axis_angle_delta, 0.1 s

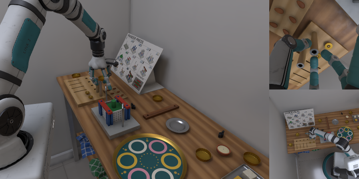R 366 523 932, 0 0 -100, -100 0 0, 29, tips 0 -21 147, 112 -37 130, 14 18 146, -14 19 146, -109 -35 133. Base. Camera 282 -432 1416, 25 84 -49, 96 -27 3

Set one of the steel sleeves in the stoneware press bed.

position: 0.0 0.0 -0.4; rotation: 0.72 -0.69 0.07 0.1; gripper: 2.1; thumb: 0.0 0.5 0.0; index: 0.0 0.0 0.0; middle: -0.3 -0.4 0.0; ring: 0.2 -0.3 0.0; little: -0.4 -0.1 -0.4
base: 0.0 0.0 0.0
